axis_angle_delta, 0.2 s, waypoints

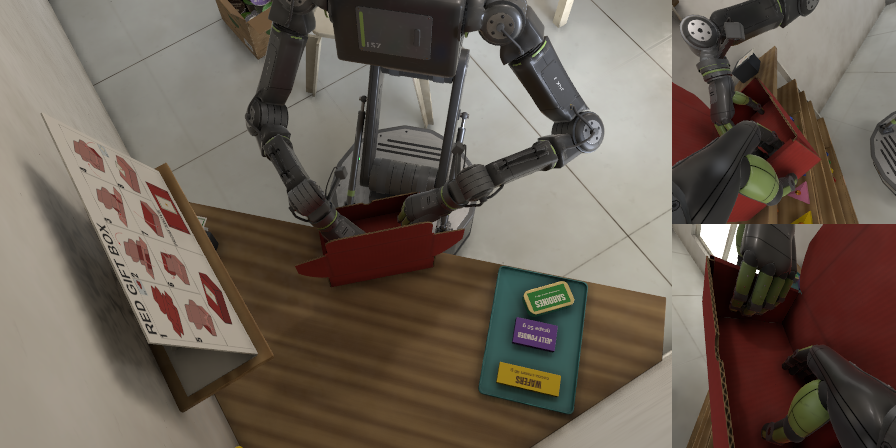R 490 -7 857, 2 1 -100, 34 94 2, 79, tips 14 0 124, 21 94 126, 4 94 126, -13 94 122, -27 96 107. L 385 123 875, 2 -3 -100, -30 95 -3, 21, tips 16 -32 123, 21 -68 125, 4 -67 125, -13 -64 122, -28 -65 109. Base. Camera 1025 224 2315, -37 -19 -91, -25 96 -9

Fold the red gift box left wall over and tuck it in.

right position: 0.0 0.0 -0.1; rotation: -0.12 0.90 -0.41 0.1; gripper: 7.8; thumb: 0.1 0.1 0.0; index: 0.0 -0.1 0.0; middle: 0.0 0.0 0.0; ring: 0.0 0.0 0.0; little: 0.0 0.0 0.0
left position: 0.0 0.1 0.0; rotation: -0.81 -0.07 -0.58 2.6; gripper: 0.5; thumb: 0.1 -2.0 -0.7; index: 0.0 1.3 -0.3; middle: 0.0 0.4 -0.1; ring: 0.0 0.3 -0.1; little: 0.1 0.1 0.0
base: 0.0 0.0 0.0
